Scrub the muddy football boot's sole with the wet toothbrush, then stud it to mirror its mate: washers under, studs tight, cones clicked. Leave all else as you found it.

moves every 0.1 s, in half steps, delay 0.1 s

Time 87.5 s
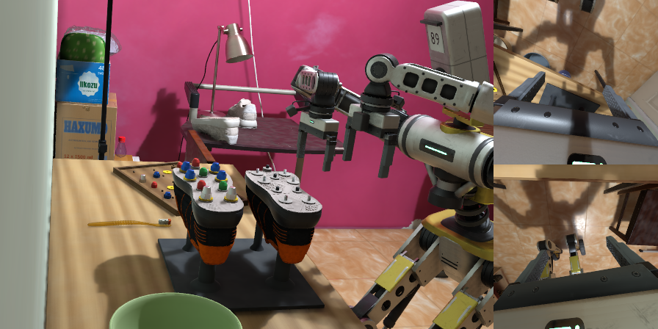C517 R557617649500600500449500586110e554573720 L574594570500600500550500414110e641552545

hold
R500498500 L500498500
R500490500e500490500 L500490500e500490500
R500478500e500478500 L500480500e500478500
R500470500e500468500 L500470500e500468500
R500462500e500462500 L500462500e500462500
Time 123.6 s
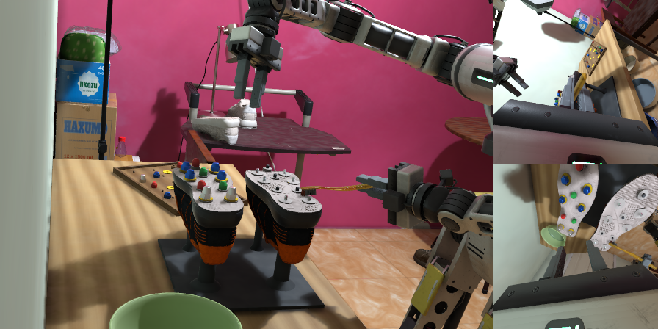C517 R505559536493588454565539565040e556520616 L566593539434508575519598506008e643567443

L403502473500498496500
L413502473
L485502494
L561500515
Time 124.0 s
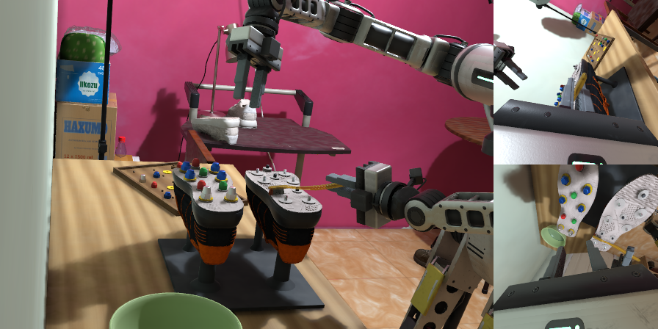C517 R505559536493588454565539565040e556520616 L548593534434509574519598505008e631562444

L600502526e579540495
L592502525e564524497
L518500508
L443500486
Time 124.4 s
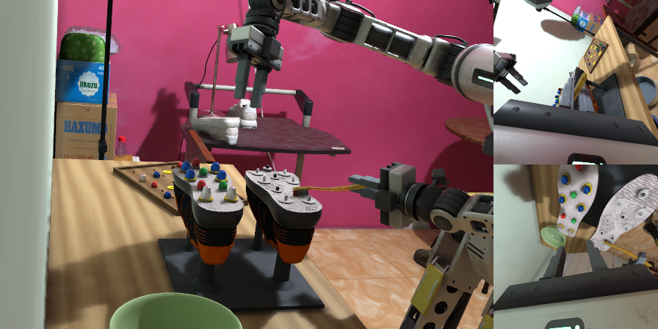C517 R506559536493588454565539565040e556521616 L564593538433509574519598505008e644568443

L406502475
L413502475
L485500494
L561500515
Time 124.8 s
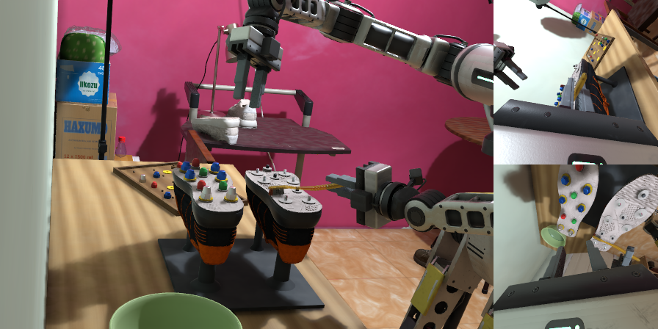C517 R505559536493588454565539565040e556521616 L548593534434509574519598505008e631563444

L598502525
L594502525e576534500
L525500508e516502498
L448500489e452478499
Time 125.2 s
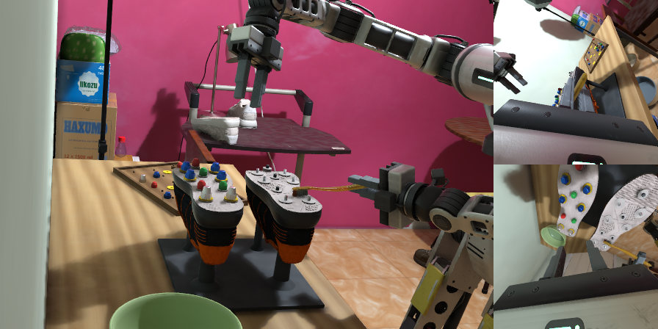C517 R506559536493588454565539565040e556520616 L564593538433509574519598505008e645570444

L407500477
L410500476
L477500492
L555500513
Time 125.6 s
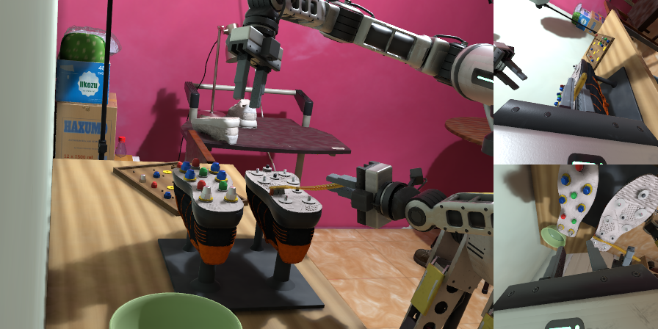C517 R505559536493588454565539565040e556521616 L548593535434509574519598505008e632563444

L594502523
L597502527
L540500513
L466500492
